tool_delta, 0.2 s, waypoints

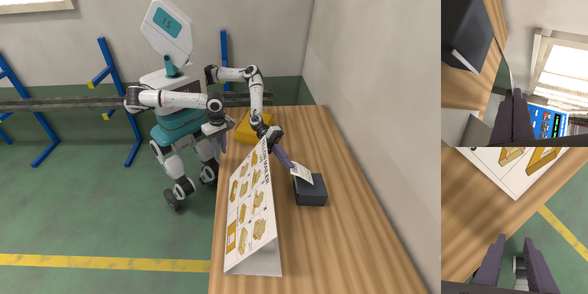R -50 688 763, 0 100 1, -84 0 -54, 30. L 226 651 620, 40 19 -90, 37 -93 -3, 0. Base. Camera 820, -4 65 76, 100 7 0

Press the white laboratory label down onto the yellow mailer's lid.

R500500500 L500500500500500500499 B500500509
